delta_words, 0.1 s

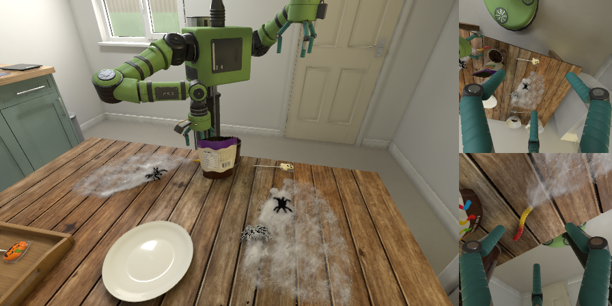R -110 452 763, 0 100 0, -97 0 24, 102. L 213 105 757, 0 100 0, 84 0 54, 102. Camera 1253, 0 53 85, 100 0 0

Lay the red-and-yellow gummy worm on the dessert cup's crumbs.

R right 8 down 4 near 11 ccw 4 open 1 L right 0
